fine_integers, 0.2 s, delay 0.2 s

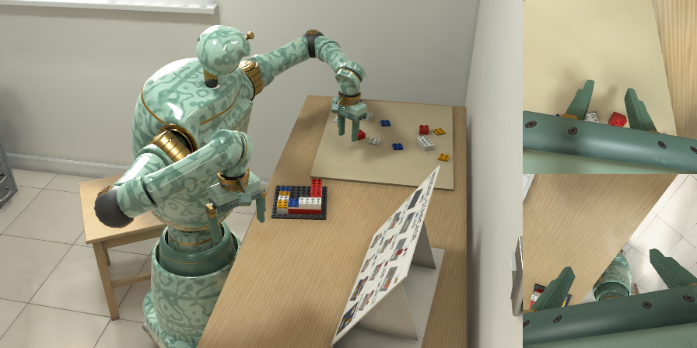R 404 -410 234, 1 1 -100, -55 -83 -1, 110. L 432 319 81, 0 -1 -100, -91 41 0, 46. Base. Camera 971 -1417 1144, -37 74 -56, 91 42 -5
40383,-41046,23387,-30018,9028,-54,11000,43170,31879,8096,16968,-26343,87,4598,0,0,0

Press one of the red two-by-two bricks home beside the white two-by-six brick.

40394,-41052,23364,-30029,9031,-55,11000,43598,41413,6683,13951,-28111,61,4598,2,10,3
